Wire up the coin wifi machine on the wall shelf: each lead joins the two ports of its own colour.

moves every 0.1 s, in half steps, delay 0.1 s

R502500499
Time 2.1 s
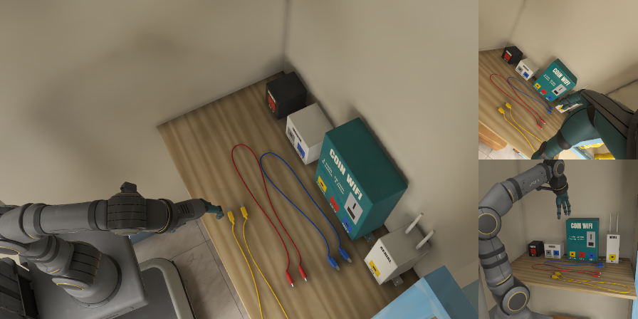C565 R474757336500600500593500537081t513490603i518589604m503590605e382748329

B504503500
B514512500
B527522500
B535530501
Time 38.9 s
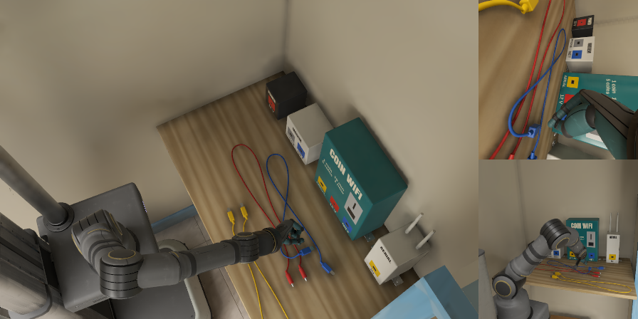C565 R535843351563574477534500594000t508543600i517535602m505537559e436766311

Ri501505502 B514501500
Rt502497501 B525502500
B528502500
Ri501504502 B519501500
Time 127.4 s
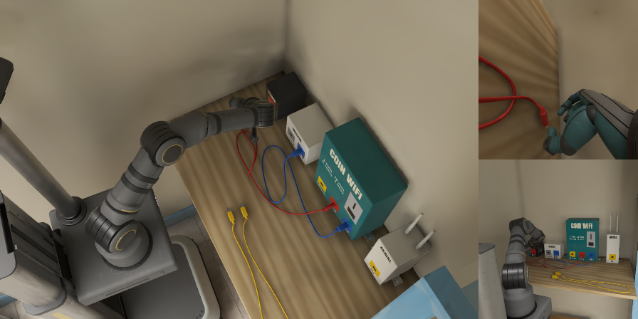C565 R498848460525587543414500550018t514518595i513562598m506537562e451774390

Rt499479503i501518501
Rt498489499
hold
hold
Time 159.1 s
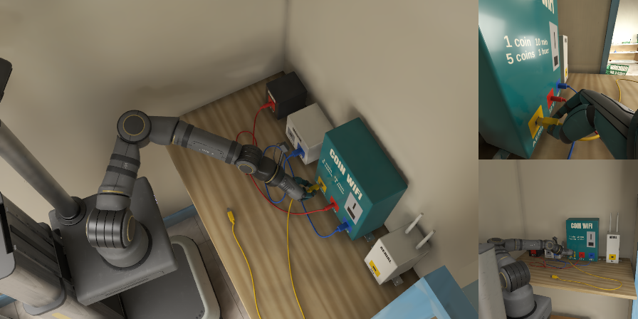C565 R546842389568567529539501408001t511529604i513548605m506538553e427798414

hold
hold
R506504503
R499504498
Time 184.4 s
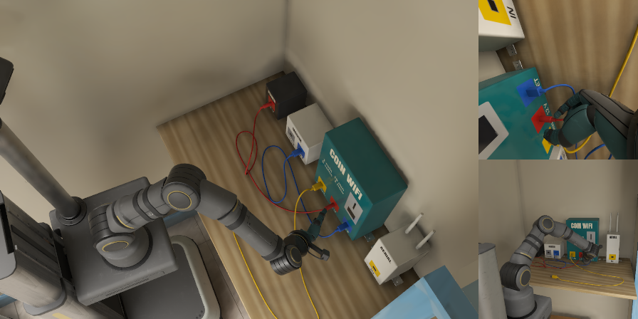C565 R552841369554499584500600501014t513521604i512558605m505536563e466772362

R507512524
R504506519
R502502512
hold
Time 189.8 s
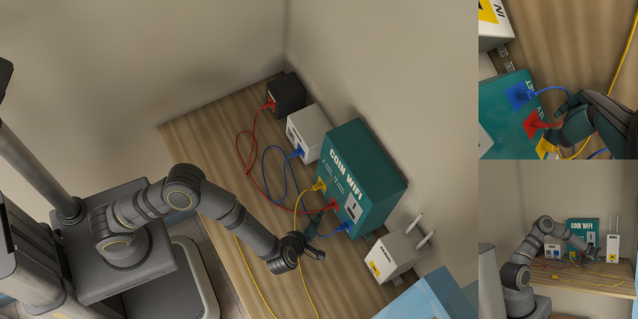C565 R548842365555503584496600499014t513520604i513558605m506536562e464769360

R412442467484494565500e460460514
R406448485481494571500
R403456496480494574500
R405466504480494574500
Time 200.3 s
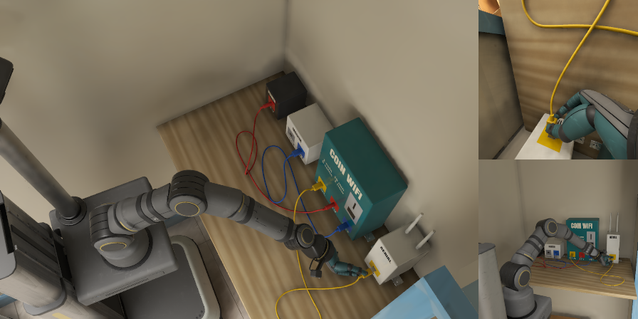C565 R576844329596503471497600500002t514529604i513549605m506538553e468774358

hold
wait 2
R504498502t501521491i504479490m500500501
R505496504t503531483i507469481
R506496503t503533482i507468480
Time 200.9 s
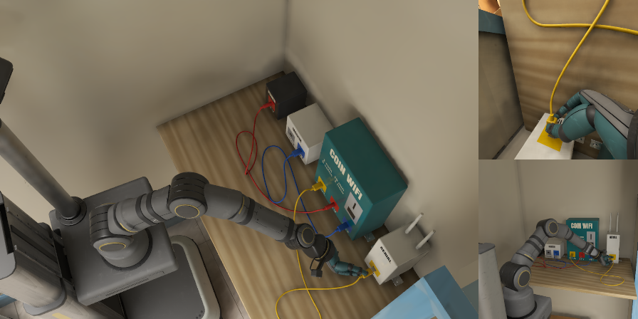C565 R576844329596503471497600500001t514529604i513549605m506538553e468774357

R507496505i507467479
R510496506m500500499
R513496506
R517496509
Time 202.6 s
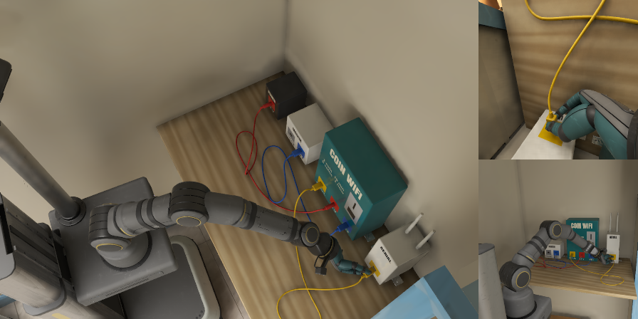C565 R578843330595503470496600499000t517532603i514550605m506538552e469775353

Ri509461471
R514500517i509460471
R515500519
hold
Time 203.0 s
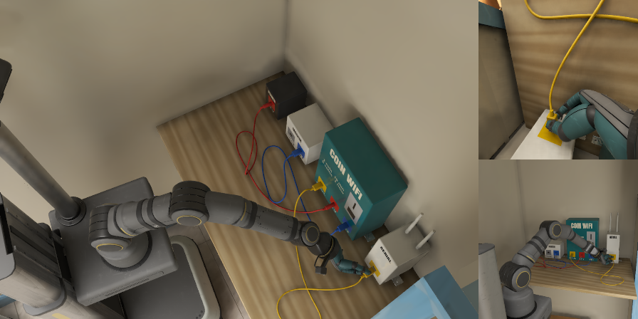C565 R578843330595503470496600499000t518533603i514551605m506538552e469776353

R518498520
hold
hold
hold
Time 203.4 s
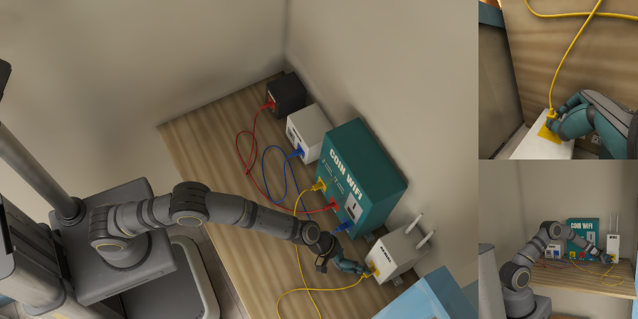C565 R579843331595503470496600499000t519534602i514551606m506538552e470776353

R516500516
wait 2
R508500507t499528484i506466481
R502500499t500510496i502487496
R501500497t500499500i500501500
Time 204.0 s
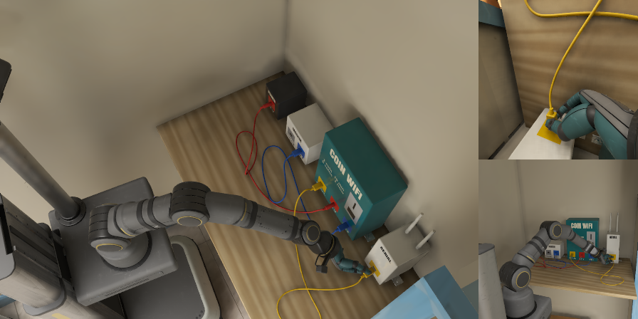C565 R579843331595503470496600499000t519533602i514552606m506538552e470776353

Ri500501500
Rt499499500i499501500
Rt500499500i500501500
R500500500t499494500i500505499m500500502
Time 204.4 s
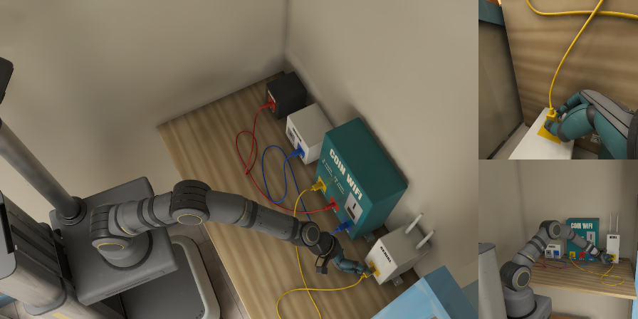C565 R579843331596503471497600500002t520531603i513554606m506538552e469775354

Rt496488501i500507499m500499505
R496500498500496500500t494489501i499505499m500498506
R490502494500492500500t495493501i499502500m500499506
R484504488501478497500t497498501m499500505
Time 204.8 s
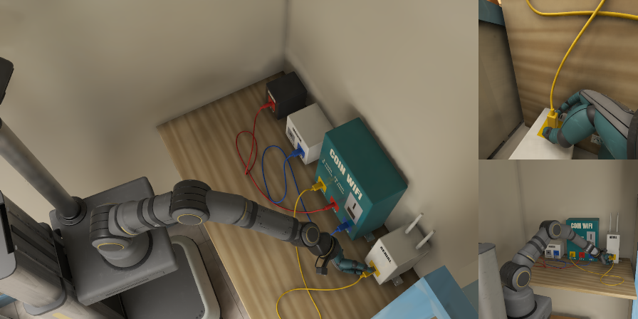C565 R579844330596503473497600500016t514520604i513560605m506536559e469775354

R481504483501466497500
R480502481502458496500
R480500481502456496500t499500500
R483500482502460496500
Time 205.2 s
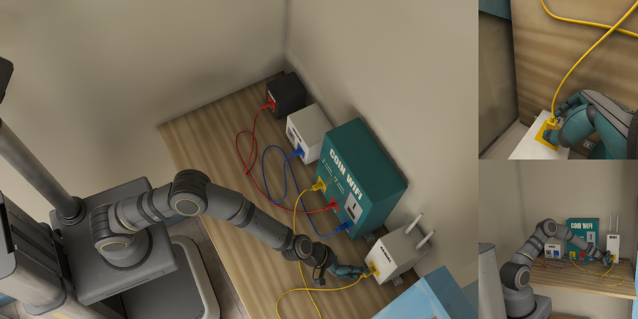C565 R576844329599502489498600500016t513519605i513560605m505536561e468775359

R485502486501468497500
R490500490499478498500
R493500495499486498500
R496500498
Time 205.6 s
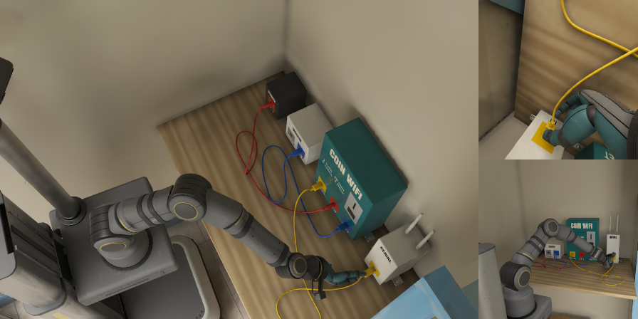C565 R574845327600500507500600500016t513519605i513560605m505536562e469775356

hold
hold
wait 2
Rt500505500i500495500
hold
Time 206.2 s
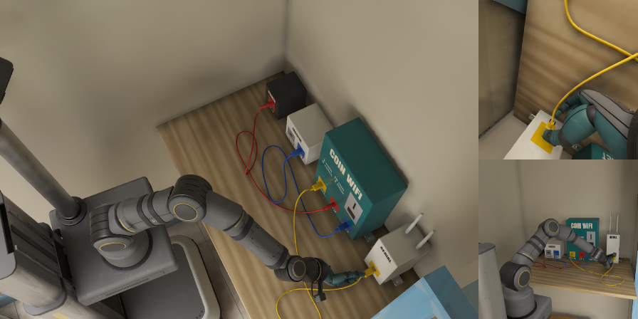C565 R573845327600500509500600500016t513519605i513560605m505536562e469775356

Rt500505500i500495500
Rt500504500i500495500
Rt500504500i500495500
Rt500504500i501495500
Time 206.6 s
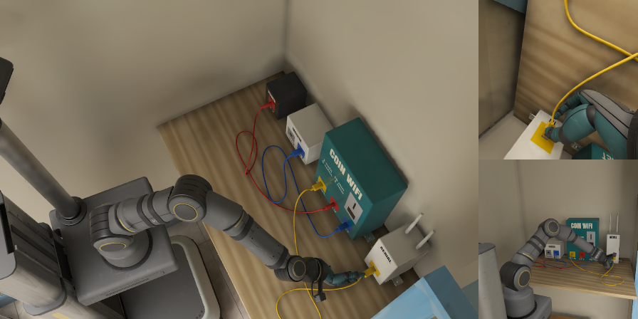C565 R573845327600500509500600500007t513525605i513554606m505536562e469775356

Rt500504500i501494500m500500501
Rt500505500i501494500
Rt500505500i500494500
Rt499500500i501494500
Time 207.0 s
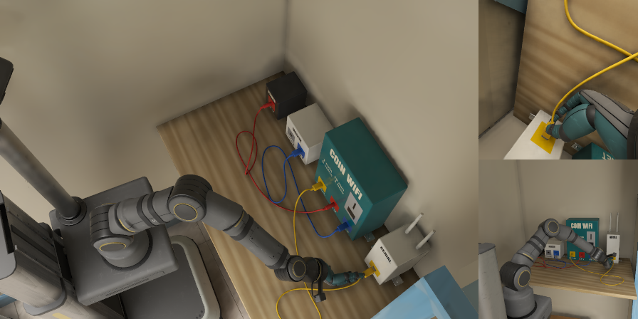C565 R573845327600500509500600500000t513530605i514547606m505536562e469775356

Rt500502499i500496499
Rt501511497i502490496m500500499
Rt502519494i503484493m500500497
Rt502524491i503481491
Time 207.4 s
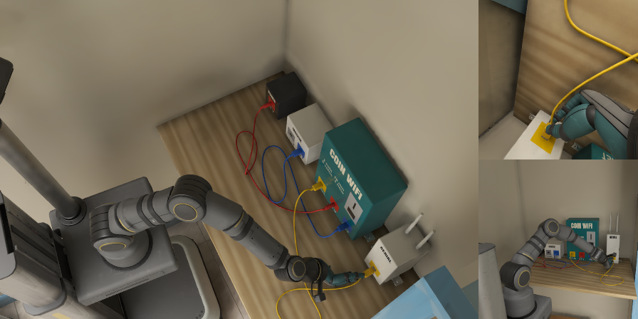C565 R573845327600500509500600500000t513528605i514543605m505536562e469775356

Rt502526491i504480491m501500497
Rm501500497
hold
Rm500500497
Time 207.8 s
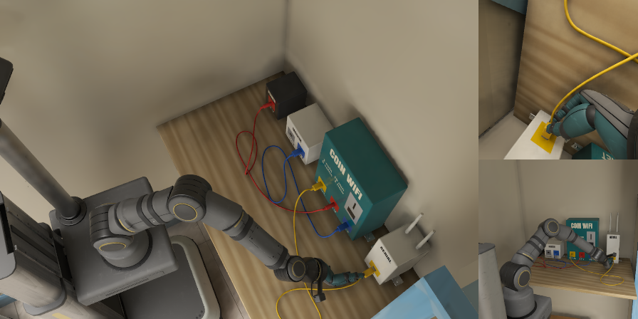C565 R573844327600500509500600500000t513530606i514543606m506536558e469775356

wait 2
R502500503t504532485i506472484m500500498
R503498505t504533483i506470482
R507498508t504534483m500501498
R509498508
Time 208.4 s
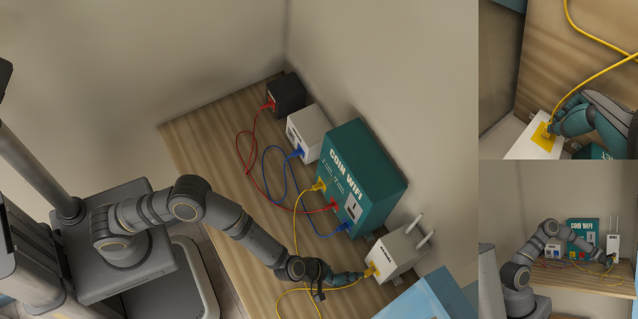C565 R573844327600500509500600500000t510534605i515538604m506537554e468774356

R514498508m500501499
R513500502t508520490i503487491
R510498506t508517491i503490492
R510498506t505497503i498510506
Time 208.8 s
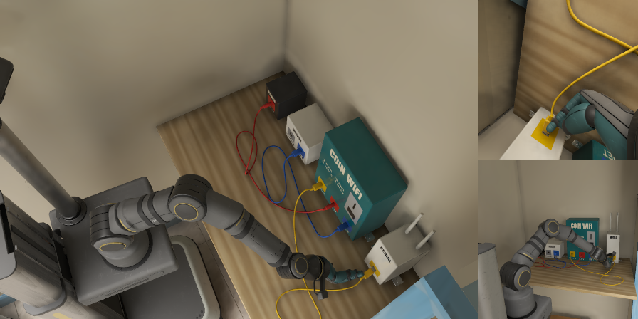C565 R575844329600500509500600500000t508548599i518524597m506539553e469775356

R510498506t505491505i497516508m500498503
R510498506t505493504i497514507m500498505
R507498505t505492504i497514506m500498506
R509500504i498512505m500499506
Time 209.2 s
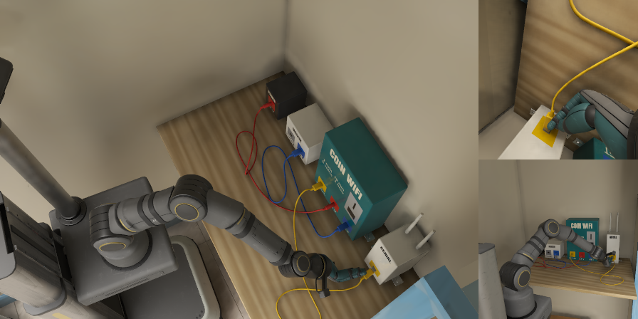C565 R576844330600500509500600500000t507542602i516531601m505537557e469776356

hold
Rm500500503
Rm500500502
Rm500500502
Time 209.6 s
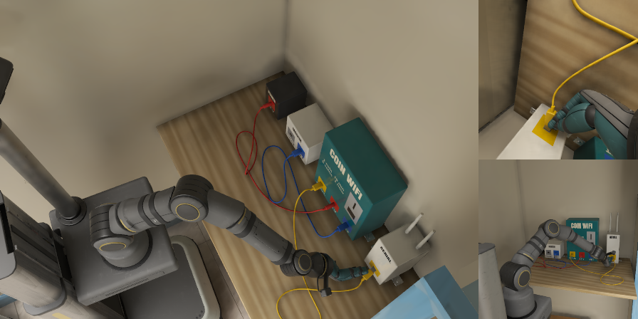C565 R577844330600500509500600500000t506540603i516534602m505537561e469776356

hold
hold
hold
hold
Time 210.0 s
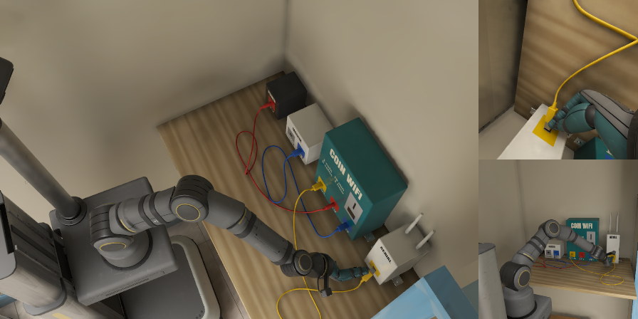C565 R577844330600500509500600500000t506540603i515535603m505537561e470776356

hold
hold
hold
hold
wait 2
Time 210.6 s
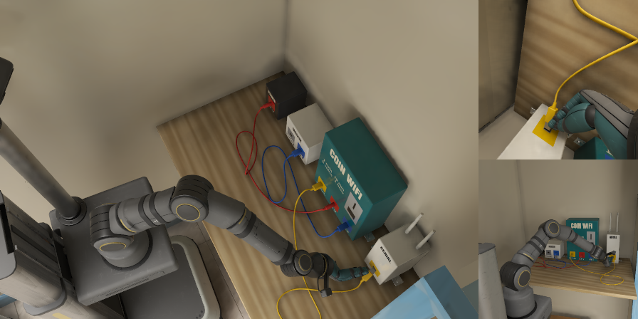C565 R577844330600500509500600500000t506540603i515535603m505537561e470776356

Rt506497501
hold
Ri500507503
hold
Rt505497501
hold
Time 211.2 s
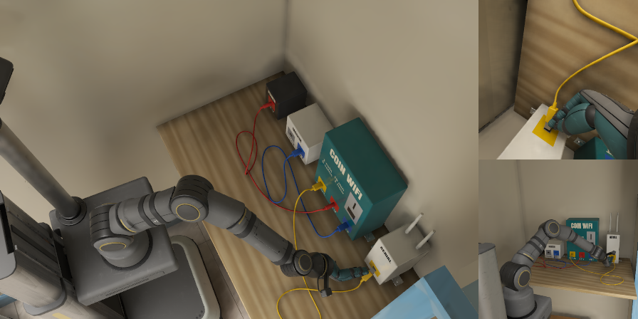C565 R577844330600500509500600500000t507540603i516536603m505537562e470776356

R498498501t505496502
R490490503t505492502i499510503
R482478508t505484502i498518503
R474468508489494497500t505479502i499523502
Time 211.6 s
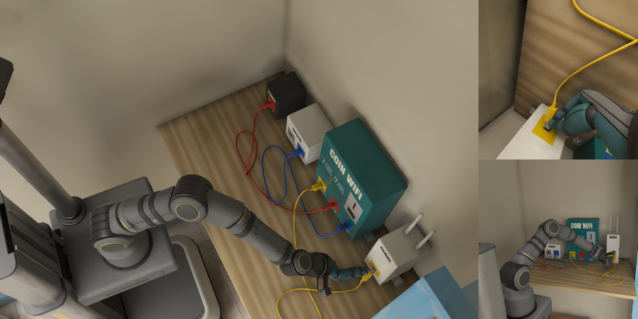C565 R576843330600500509500600500000t507536603i515540605m505537562e469775357

R471466505475488496500i498520501
R472470500459478493500i498511498
R478474494448472493500t501496500
R483478491440468493500
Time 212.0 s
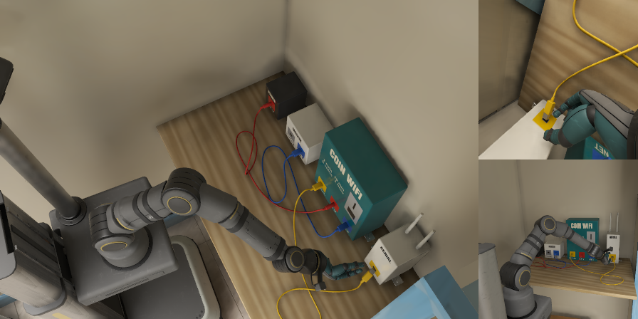C565 R572838331599499516503599486016t512519605i513559605m505537562e466771358

R487480489437468490500
R489482485437466490500e499508531
R491484484436466488500
R495484482436466488500
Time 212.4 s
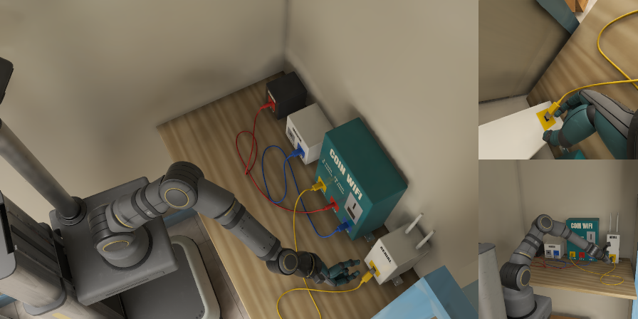C565 R570835330594503533513589455018t512518605i513560605m505537562e464770362

R499486482436466488500
R505488481437466490500
R510494481437466490500
R513498483437466490500
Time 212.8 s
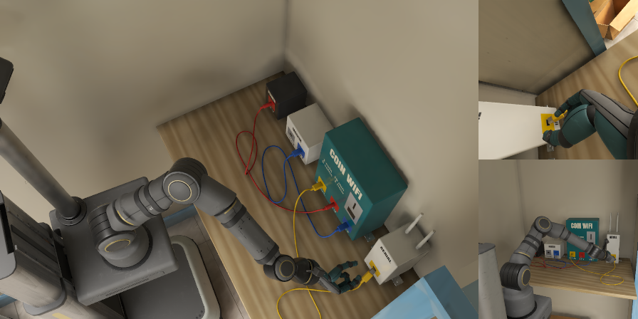C565 R569833327587512548528567432018t512518605i513560605m505537562e466773366

R515502487436468488500
R517504490436468488500
R518508492436466488500
R519510494434466489500e526558513
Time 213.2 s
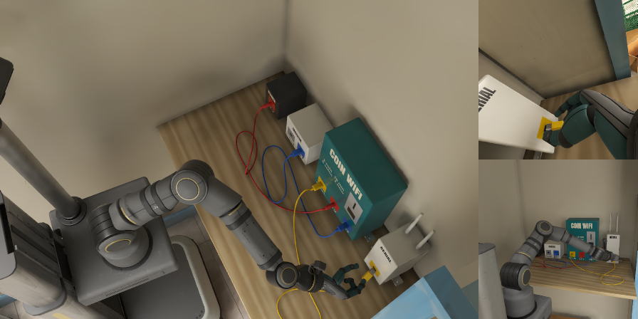C565 R571834326578526556545538419018t513518605i513560605m505537562e469779368

R520516495437468490500
R522528499444472491500
R524540502457476493500
R523550503472484495500
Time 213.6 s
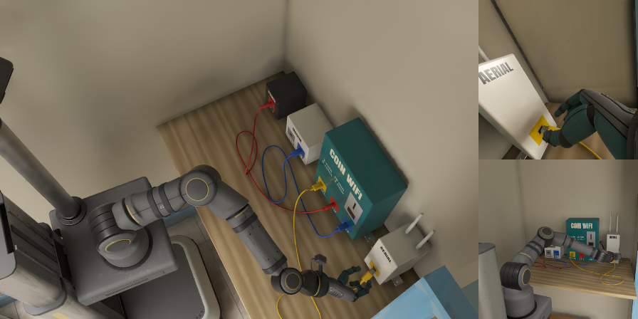C565 R575839325569543558562506422018t513518605i513560605m505537562e474791369

R517550506
R513542506
R507530505
R505520501
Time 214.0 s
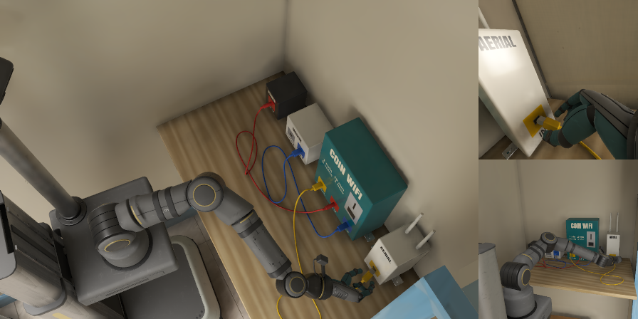C565 R577846326567546558565500424018t513518605i513560605m505537562e476797368

R503512501
hold
hold
hold
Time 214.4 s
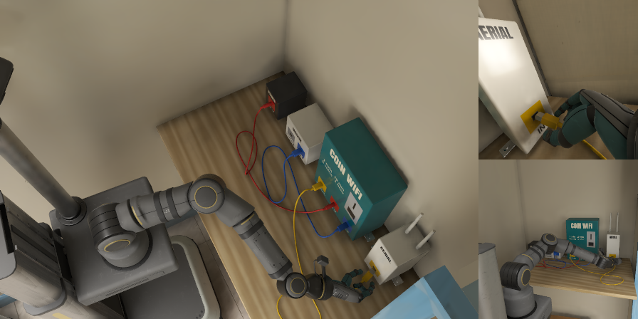C565 R578847326568546558565500424018t513518605i513560605m505537562e476798368

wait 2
R496496498t500506500i500496500
R494494497498500501500
R492494498t500506500i500496500
Rt500505500i500496500
Rt500505500i500496500
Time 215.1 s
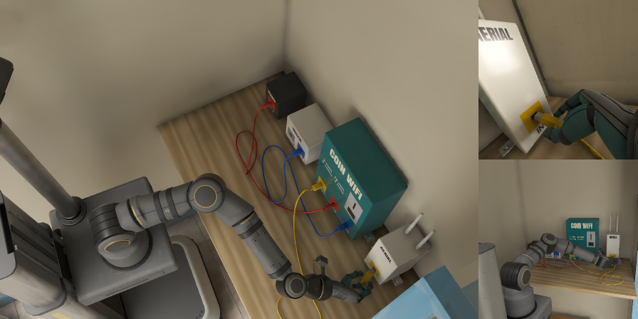C565 R577847326567547557565500424010t513524605i513557605m505537562e476797368

Rt500505500i500496500
Rt500505500i500495500
Rt500504499i500497499
Rt501509496i501492497m500500498
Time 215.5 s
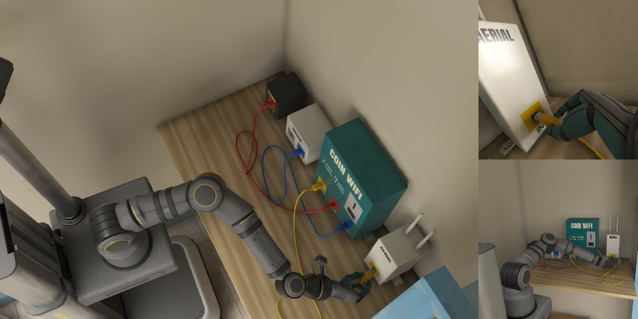C565 R577847326567547557565500424005t513528605i513554606m505537562e476797369

Rt501514494i502487495m500500497
hold
Rm500500497
Rt502513496
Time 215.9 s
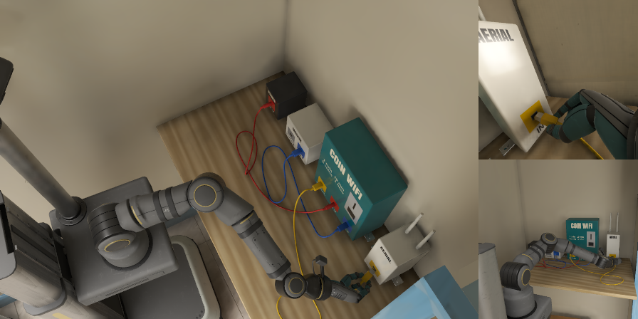C565 R577847326567547557565500424003t512529604i513553605m506537559e476797369

Rm500500497
hold
hold
R499498498497502502500m500500498
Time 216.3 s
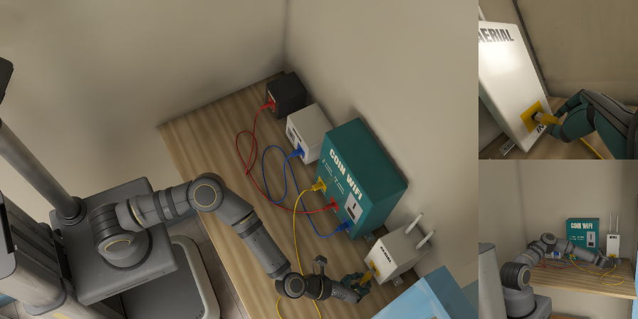C565 R577847326567547557565500424003t513529604i513553605m506537556e476797369

R497496499494506506500
R494490501490510515500
R493488504486516524500m500500498
R492484507480518530500
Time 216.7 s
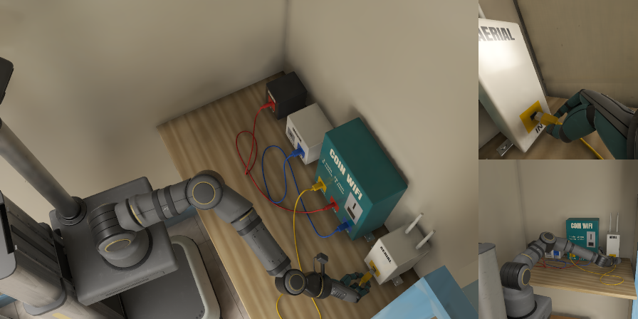C565 R576846326567553552561501421003t513529604i513553605m506537554e474794371

R492482507479522533500
R492482507478522534500e479460519
R495482507478520531500
R497482506480518525500
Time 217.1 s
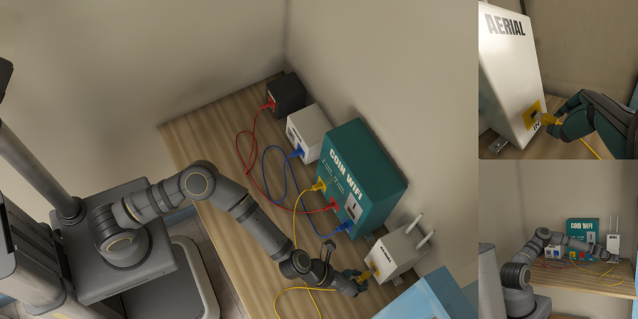C565 R575845326562568540553502415003t513529604i513553605m506537553e472789373

R499484505484514521500
R498490504487510514500
R498494501
R498498501496504505500
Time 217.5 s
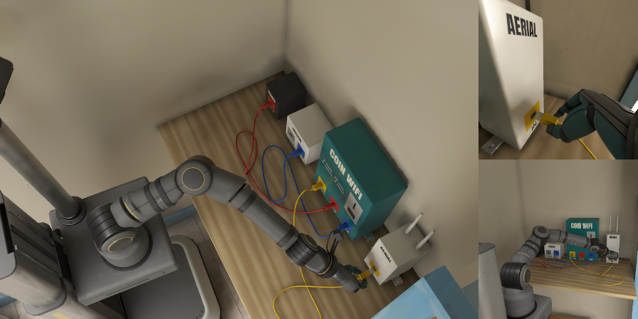C565 R574843327556577529546500411003t513529604i513553605m506537553e470787376

hold
R500500500
hold
hold
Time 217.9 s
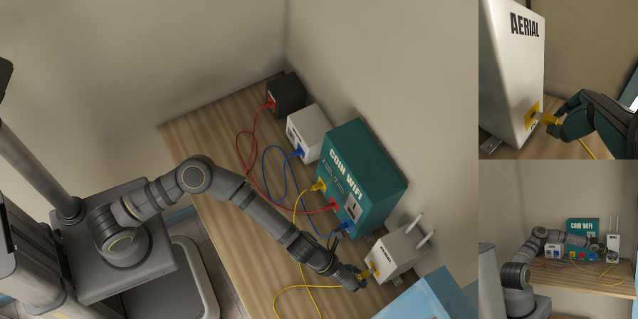C565 R574843327556578528545500411003t513529604i513553605m506537553e470788377

hold
R499498503497502499500
R499498505493506500500
R500498507
R502498508
R505498504
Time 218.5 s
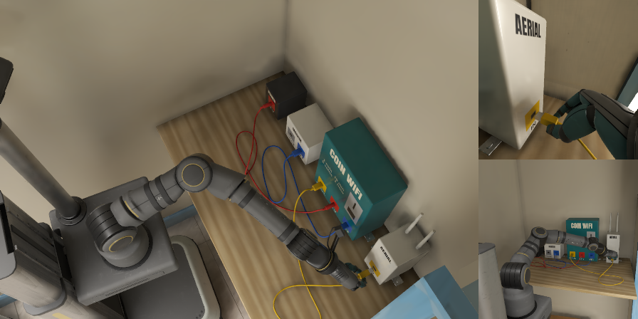C565 R574843328556579524543497410003t513529604i513553605m506537553e469789379

R509500504
R508502502
R509504499
R507502500
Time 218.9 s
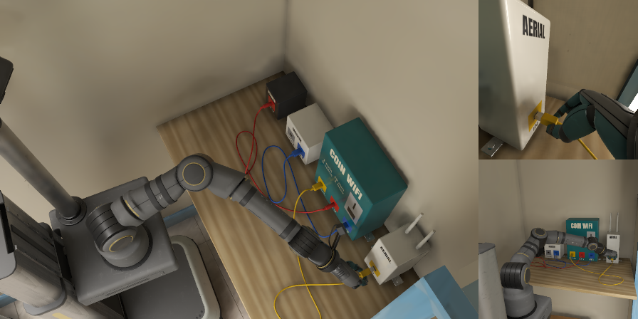C565 R575843328556579524542497410003t513529604i513553605m506537553e470791379

R506500503
hold
R504498502
hold
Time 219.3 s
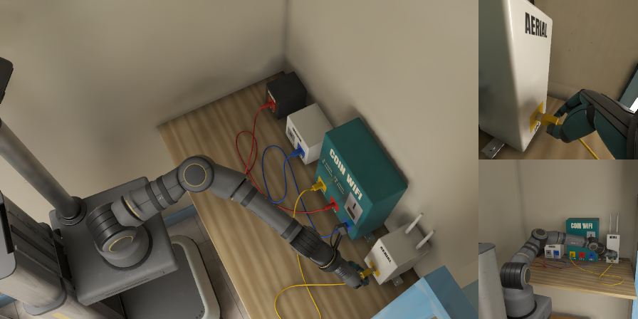C565 R576843328556579523542497409003t512529604i513553605m506537553e470791379

hold
hold
Rt504520492i504480492m500501500
R504500502t505529486i506472486
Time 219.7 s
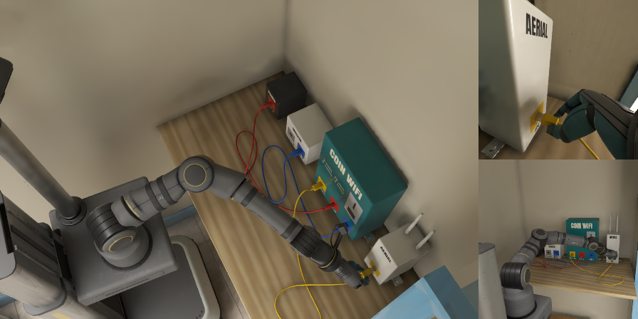C565 R576843328556579523542497409003t512529604i513553605m506537553e470791379

R506500506i504471485
R508500509500500500500
R509498508
R511498512t507528485
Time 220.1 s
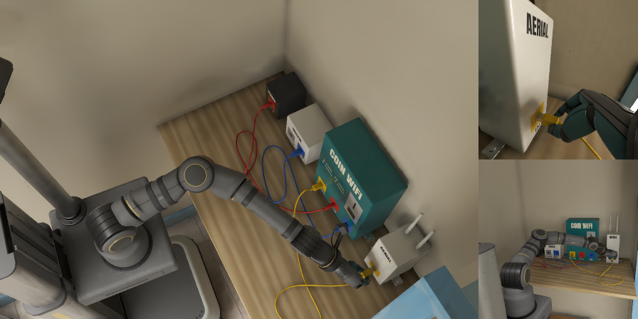C565 R576843329556579523542497409002t511530604i513552605m506538553e470792379

R514498513
R514500513
R514500513
R511502512
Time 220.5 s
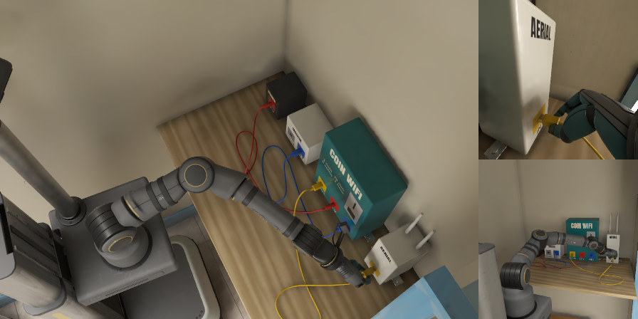C565 R577842329556579523542496409002t510531603i513553605m506538553e471793379

hold
hold
Rt510527486i506472486
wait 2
R505502504t505515495i503485495
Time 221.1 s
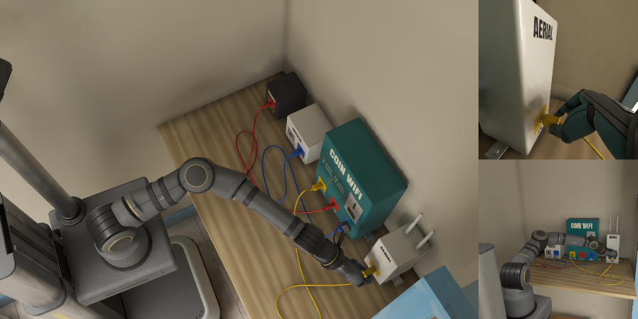C565 R577842329556579523542496409002t510531603i513553605m506538553e471794379

R502502499t499500500i500499500
Rt500499500i500501500
R502502499t501499500i500501500
Rt501498500i500501500
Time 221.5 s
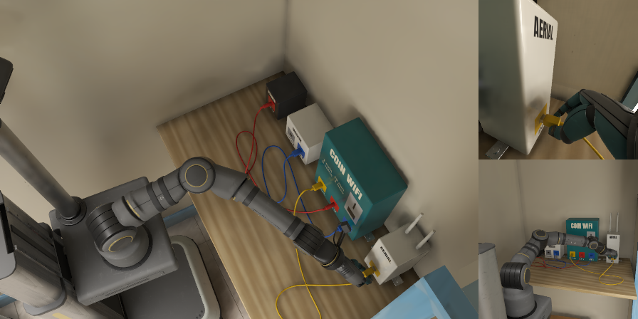C565 R578842329556579523542497409005t509529604i513555605m506538553e471793379

Rt500498500i500502500
Rt502490500i500507500m500499503
R499500498i500506500m500500505
R497500495507500496500t503493501i500503500m500500505
R493500492513502490500i500499500m500500505
